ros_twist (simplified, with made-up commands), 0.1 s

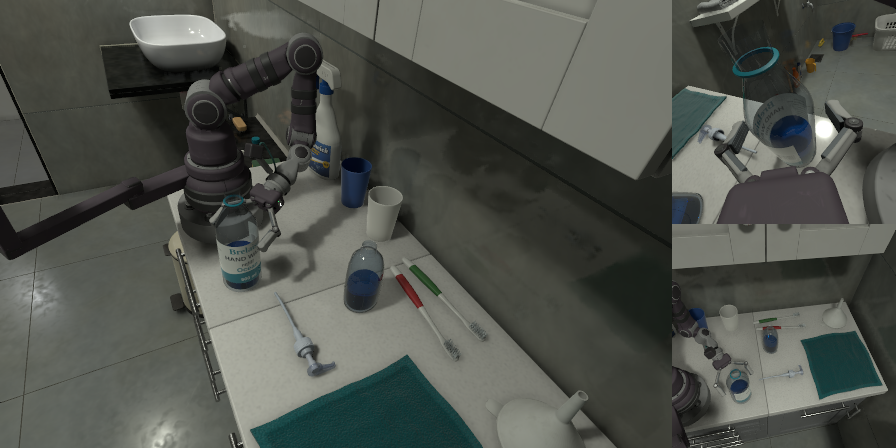R 171 -87 104, 15 -92 -36, -99 -16 0, 92. Camera 597 -366 542, -48 61 -63, 75 66 7

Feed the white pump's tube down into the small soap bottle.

twist: {linear: {x: -0.015, y: 0.098, z: 0.015}, angular: {x: 0.14, y: 0.05, z: 0.00}}
gripper: {position: 0.092}
